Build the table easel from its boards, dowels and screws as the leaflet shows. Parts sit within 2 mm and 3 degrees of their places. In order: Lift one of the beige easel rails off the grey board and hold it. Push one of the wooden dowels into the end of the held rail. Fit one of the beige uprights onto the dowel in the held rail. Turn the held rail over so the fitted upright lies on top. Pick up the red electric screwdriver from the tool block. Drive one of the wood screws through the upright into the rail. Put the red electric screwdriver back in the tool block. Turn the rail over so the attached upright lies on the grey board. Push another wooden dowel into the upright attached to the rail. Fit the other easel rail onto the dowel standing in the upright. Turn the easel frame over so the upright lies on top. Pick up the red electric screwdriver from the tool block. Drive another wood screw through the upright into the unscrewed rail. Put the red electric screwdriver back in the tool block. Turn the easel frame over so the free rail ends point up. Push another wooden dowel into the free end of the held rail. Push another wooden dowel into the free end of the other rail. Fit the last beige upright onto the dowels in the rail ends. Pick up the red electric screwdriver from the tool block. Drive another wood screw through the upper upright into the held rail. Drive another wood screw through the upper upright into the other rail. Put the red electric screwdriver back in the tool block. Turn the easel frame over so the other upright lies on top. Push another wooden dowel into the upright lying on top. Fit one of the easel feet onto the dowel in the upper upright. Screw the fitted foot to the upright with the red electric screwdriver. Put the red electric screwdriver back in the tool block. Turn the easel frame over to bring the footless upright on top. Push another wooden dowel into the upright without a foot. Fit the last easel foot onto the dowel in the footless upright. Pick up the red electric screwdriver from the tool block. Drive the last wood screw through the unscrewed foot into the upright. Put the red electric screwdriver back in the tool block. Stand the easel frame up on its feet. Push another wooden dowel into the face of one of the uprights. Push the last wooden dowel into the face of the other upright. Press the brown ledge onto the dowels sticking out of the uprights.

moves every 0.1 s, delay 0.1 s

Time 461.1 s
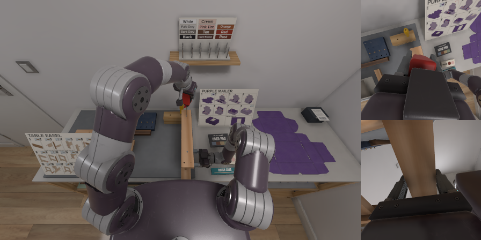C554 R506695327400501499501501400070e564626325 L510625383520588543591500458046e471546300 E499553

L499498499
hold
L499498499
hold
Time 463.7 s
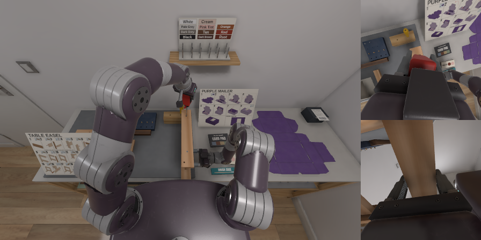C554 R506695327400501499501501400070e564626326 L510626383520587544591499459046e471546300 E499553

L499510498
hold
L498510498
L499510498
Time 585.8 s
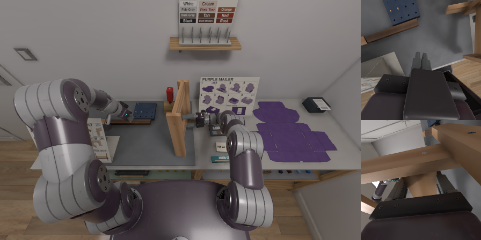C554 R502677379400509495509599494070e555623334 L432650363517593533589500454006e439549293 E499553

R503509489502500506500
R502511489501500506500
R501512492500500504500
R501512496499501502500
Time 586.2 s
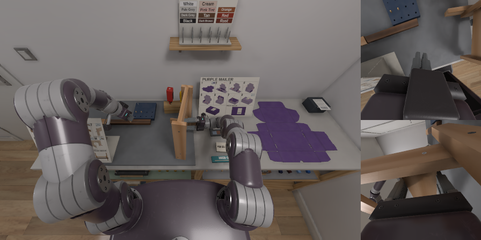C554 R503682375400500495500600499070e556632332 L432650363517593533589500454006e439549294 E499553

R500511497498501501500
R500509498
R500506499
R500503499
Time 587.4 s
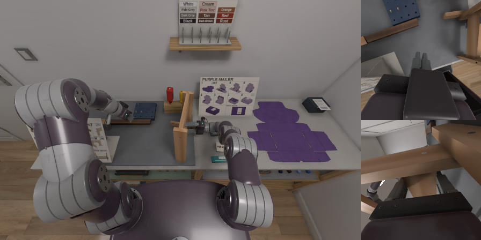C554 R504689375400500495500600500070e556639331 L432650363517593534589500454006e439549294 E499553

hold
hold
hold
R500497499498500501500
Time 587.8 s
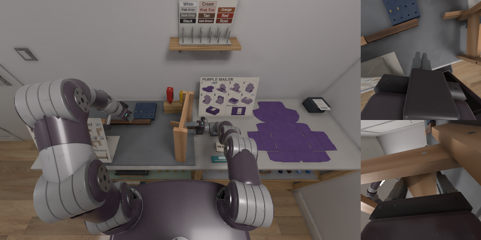C554 R504689375400500495500600500070e556639331 L432650363517593534589500454006e439550294 E499553

hold
L500499499
hold
hold
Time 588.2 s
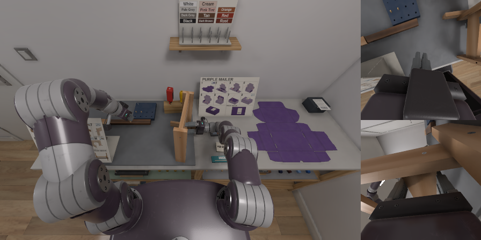C554 R503689375400500495500600500070e556639331 L432650363517593533589500454006e439549294 E499553

hold
hold
hold
R500499499500500500524
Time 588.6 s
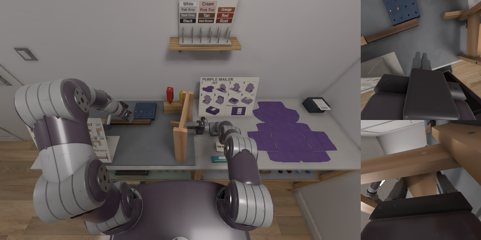C554 R504689375400500495500600500070e556639331 L432650363517593533589500454006e439549294 E499553

hold
hold
hold
R500499497
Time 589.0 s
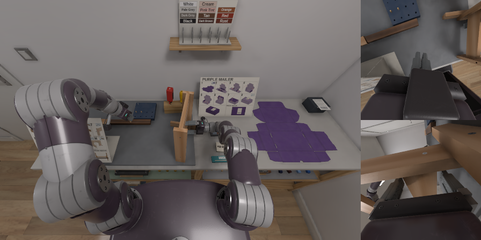C554 R504689375400500495500600500094e556639331 L432650363517593534589500454006e439550294 E499553

R498500493499502500500
R497501487499504500500
R496500481500506500500
R495498479501508500500
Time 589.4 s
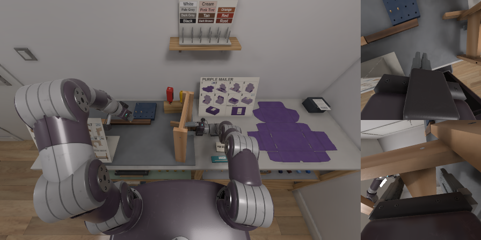C554 R503690371400500500500600499094e556633330 L432650363517593533589500454006e439550294 E499553

R494498477501508500500
R494499477500508500500
R496499481500507500500
R497499486500505500500
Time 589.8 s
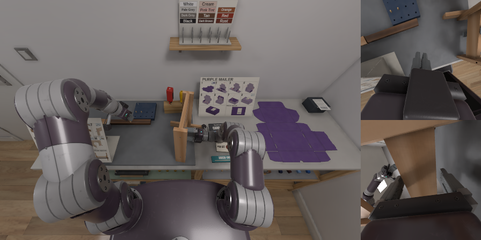C554 R500689362401500513500600500094e555626327 L432650363517593533589500454006e439550294 E499553

R498498491
R499499495
R500499498
hold
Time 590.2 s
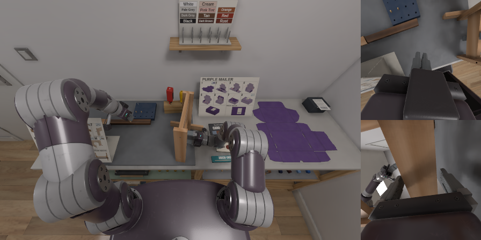C554 R500689359401500517500600500094e555625327 L432650363517593534589500454006e439550294 E499553

R500498499500500500460
R500499499500501500460
R500499499500500500460
R500499499500500500490
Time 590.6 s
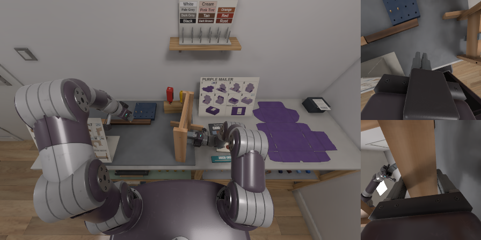C554 R500689359401500517500600500070e555624327 L432650363517593534589500454006e439550294 E499553

R499499499500500500490
R499499499500500500490
hold
hold
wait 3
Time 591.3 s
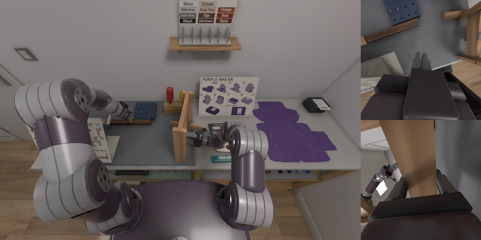C554 R499689359401500517500600500070e554624326 L432650363517593533589500454006e439550294 E499553

hold
hold
hold
hold
R501496498500499500500
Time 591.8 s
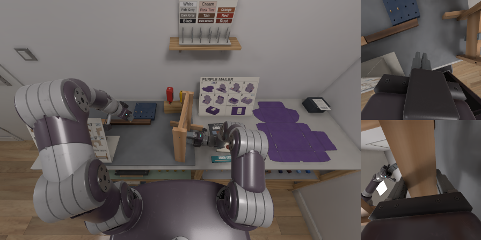C554 R500689359401500517500600500070e554624326 L432650363517593533589500454006e439550294 E499553

R503493498498498500500
R505487498494496501500
R506483497491494502500
R506481498489494502500
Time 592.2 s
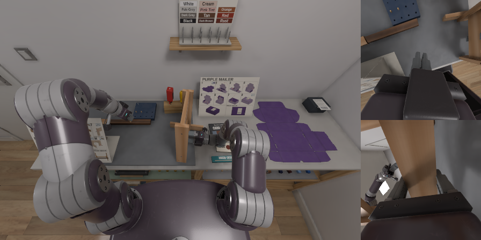C554 R501685358401501511500599490070e556621327 L432650363517593533589500454006e439549294 E499553

R506480498489494501500
R505482497490494501500
R505484496490495502500
R505484495489497502500
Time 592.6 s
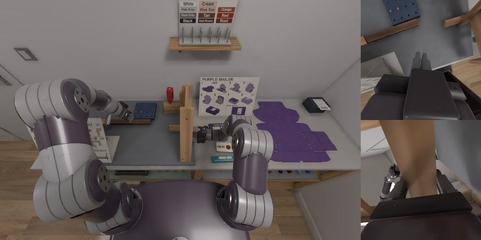C554 R504678357400501501500595469070e558615328 L432650363517593533589500454006e439549294 E499553

R506484495488498501500
R505486493489498501500
R504486492489499501500
R504487491488499501500
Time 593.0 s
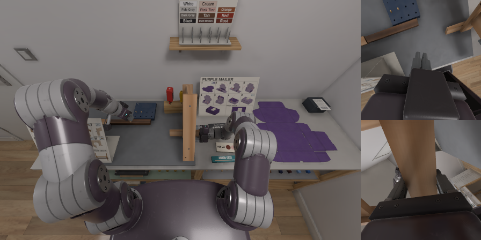C554 R506673354400500499501585447070e560610328 L432650363517593533589500454006e439549294 E499553

R504488490489499501500
R504489490490500501500
R504490489489500500500
R503492489489500500500
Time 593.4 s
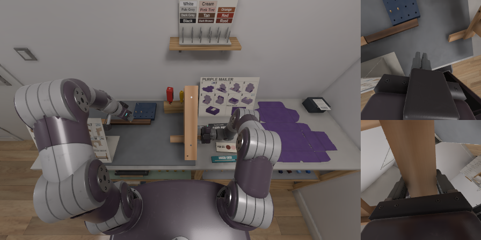C554 R508669350400501499501570428070e561605328 L432650363517593533589500454006e439549294 E499553

R501493490490500501500
R501495491489500501500
R501496493489499501500
R500497495490500501500
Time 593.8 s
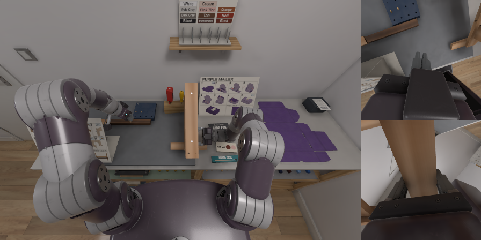C554 R509668347400500498502551414070e562603327 L432650363517593533589500454006e439549294 E499553

R500499496492500501500
R500500497492500501500
R500500499493500501500
R500501500494500501500
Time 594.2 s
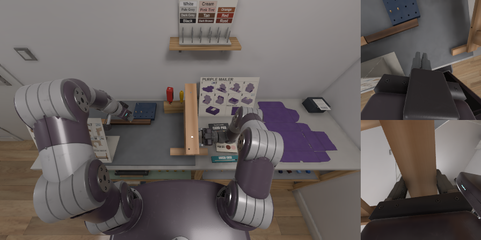C554 R509669346400500498501533406070e563604328 L432650363517593533589500454006e439549294 E499553

R500501502494500500500
R500502503494500500500
R499503503494501501500
R500502502496501501500
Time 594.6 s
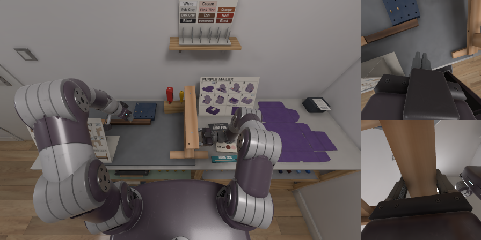C554 R508671348400499499501518402070e562606329 L432650363517593533589500454006e439549294 E499553

R500501501498500500500
R500500501501500500500
R500499500502500501500
hold
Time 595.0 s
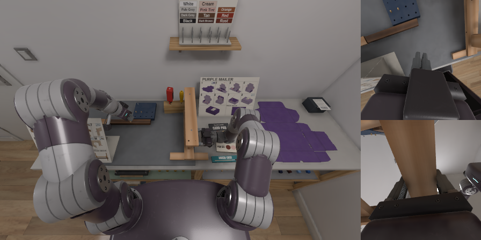C554 R509673349400499499501512401070e563608329 L432650363517593533589500454006e439549294 E499553

hold
hold
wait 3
R500497499502500500500
hold
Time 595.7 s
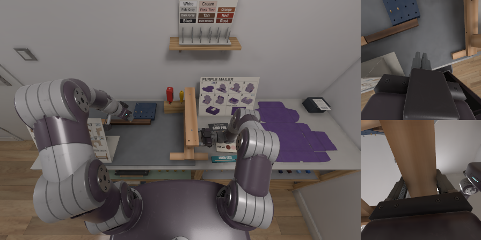C554 R509673349400499499501512401070e563608329 L432650363517593533589500454006e439549294 E499553

hold
R500497499504500501500
hold
hold
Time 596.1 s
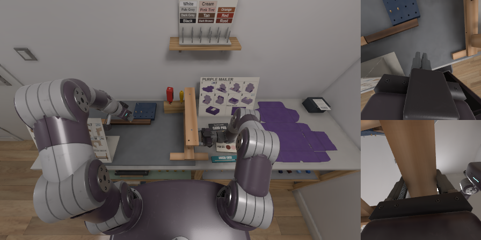C554 R509673349400499499501512401070e563608329 L432650363517593533589500454006e439549294 E499553

R500498499501500500500
R500500499499500500500
R500501499497500501500
R500502499497500501500
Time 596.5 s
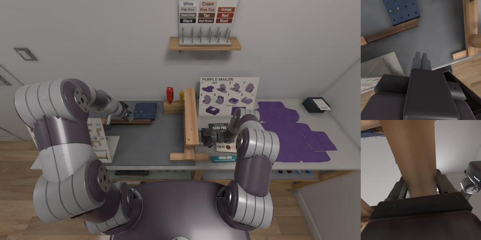C554 R509674349400500498502507400070e563609330 L432650363517593533589500454006e439549294 E499553

R500502499498500501500
R500502500498500501500
R500502501498500500500
R500503500499500500500
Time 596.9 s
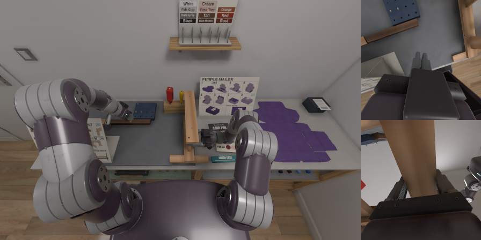C554 R509676349400499498502497400070e563611330 L432650363517593533589500454006e439549294 E499553

R500502499
R500500499
R500501499
hold
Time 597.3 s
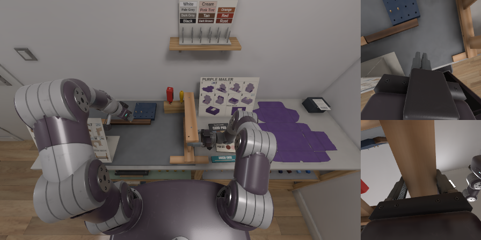C554 R509677350400499498502495400070e563612331 L432650363517593534589500454006e439550294 E499553

hold
hold
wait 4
L512496495500501500500
L526492490
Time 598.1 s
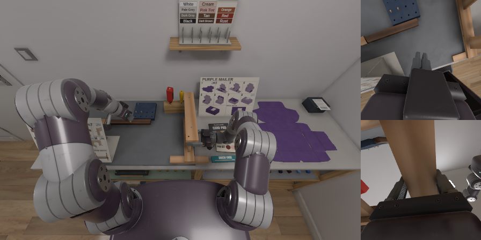C554 R509677350400499498502495400070e563612331 L433650363517593533589500453006e440549294 E499553

L537489486499502500500
L544488483498503499500
L547487482499504499500
L547487482499504499500
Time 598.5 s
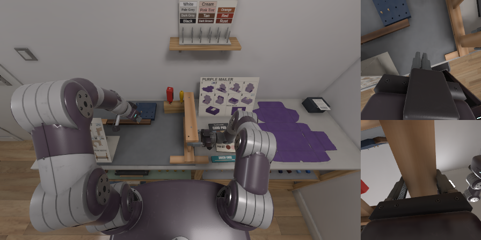C554 R509677350400499498502495400070e563612331 L447646358518593532587500451006e446545289 E499553

L547486482498503499500
L548486482498503499500
L547487482499503499500
L547487482499503499500
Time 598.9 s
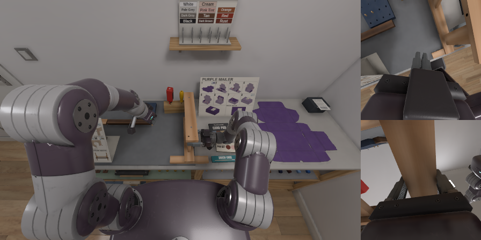C554 R508677350400499498502495400070e562612331 L470640350519594530585499447006e454540279 E499553

L547486483499503499500
L547486483498504499500
L547487482498504499500
L547487482499503499500
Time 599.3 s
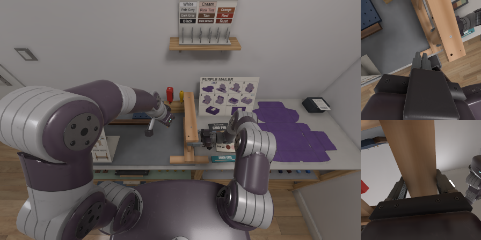C554 R508677350400499498502495400070e562612331 L491634343520594527582499443006e459538275 E499553

L545490483499503499500e511496499
L540494484498503499500
L524504490
L509512496
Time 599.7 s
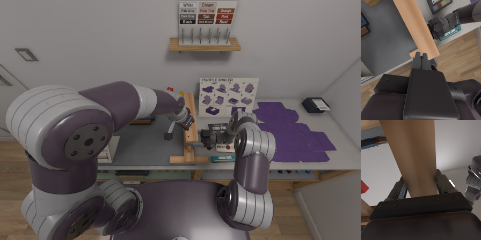C554 R508678350400499498502495400070e562613331 L508632337521594525580498440006e463538275 E499553

L501511498
L499505498
hold
hold
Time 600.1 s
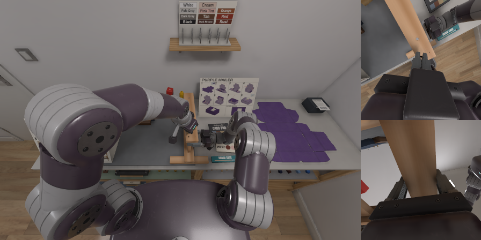C554 R508678350400499498502495400070e562613331 L509636336522594524580497440006e464539276 E499553

hold
hold
hold
L499499500
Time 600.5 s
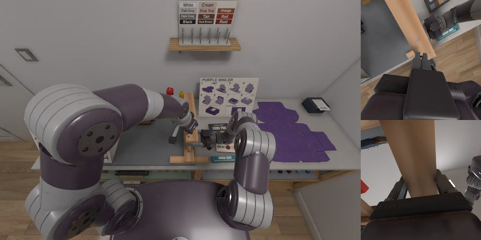C554 R508678350400499498502495400070e562613331 L509636336522594525580497440006e464539276 E499553

hold
hold
hold
hold
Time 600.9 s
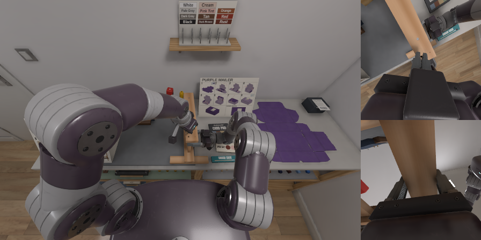C554 R508678350400499498502495400070e562613331 L509636336522594525580497440006e464539276 E499553

hold
hold
hold
hold
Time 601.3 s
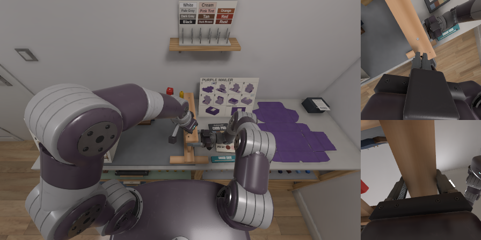C554 R508678350400499498502495400070e562613331 L509636336522594525580497440006e464539276 E499553

L501503499
L503506498500500499500
L504508498
L503509498
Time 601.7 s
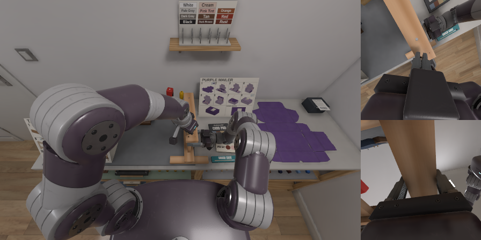C554 R508678350400499498502495400070e562613331 L510638336523594524580496440006e465540278 E499553

L502508498
L501506498
L500505498
L499505498500500499500
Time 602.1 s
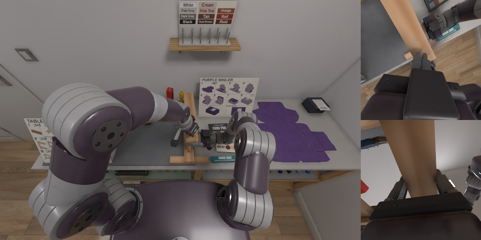C554 R508678350400499498502495400070e562613331 L511642335523594524580496440006e467541279 E499553

L499503499
L499502498
L500502498
hold
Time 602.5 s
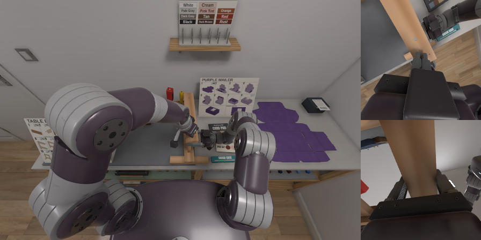C554 R508678350400499498502495400070e562613331 L511643336524594525580496440006e467541279 E499553

L500502499
hold
hold
hold
L499505498
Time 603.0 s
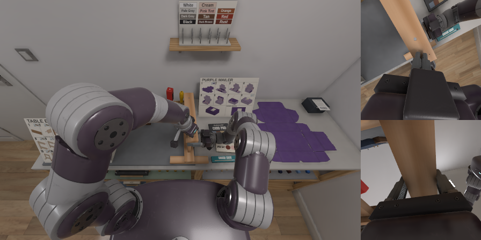C554 R509678350400499498502495400070e562613331 L511643336523594525580496440006e467541280 E499553

L499507498
L500504498
L500501499499500501511
L500500499
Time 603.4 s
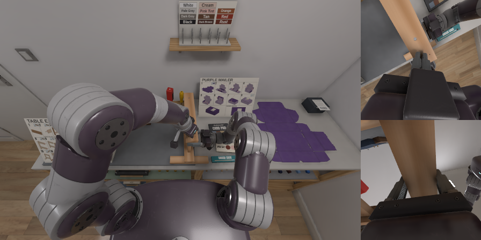C554 R508678350400499498502495400070e562613331 L511643336523594525580496440009e467541280 E499553

hold
hold
L499498498
L500492498
